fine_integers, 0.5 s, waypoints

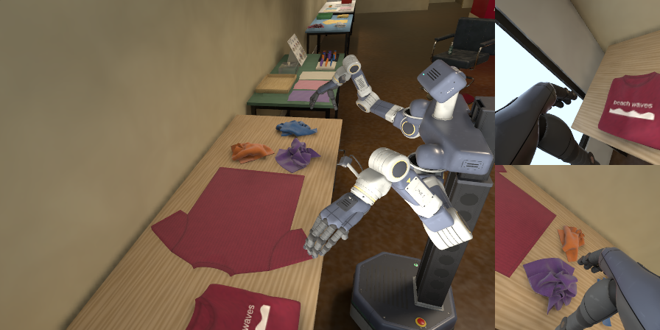R 500 -237 1172, 0 0 -100, 100 0 0, 96, tips 15 -12 123, 21 106 124, 4 106 125, -13 107 122, -28 104 102. L 345 686 1207, 15 16 -98, -65 -73 -21, 96, tips 15 12 123, 21 -106 124, 4 -106 125, -13 -107 122, -28 -104 102. Base. Camera 288 1256 1801, 34 -77 -54, -93 -35 -9
49991,-23674,117179,-22211,-22207,-77,9600,1493,-1203,12306,2111,10563,12424,395,10632,12533,-1255,10667,12163,-2814,10435,10223,34498,68597,120670,-27435,10543,-1176,9600,1510,1202,12308,2106,-10567,12423,400,-10621,12530,-1251,-10688,12155,-2811,-10438,10221,0,0,0

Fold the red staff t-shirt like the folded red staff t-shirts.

50519,-23113,117059,-22198,-22197,9,9600,1492,-1201,12307,2112,10562,12425,393,10631,12533,-1256,10666,12164,-2815,10435,10224,35059,69146,120186,-27456,10561,-1140,9600,1510,1201,12308,2106,-10567,12423,400,-10621,12530,-1251,-10689,12155,-2811,-10438,10221,8436,7869,326
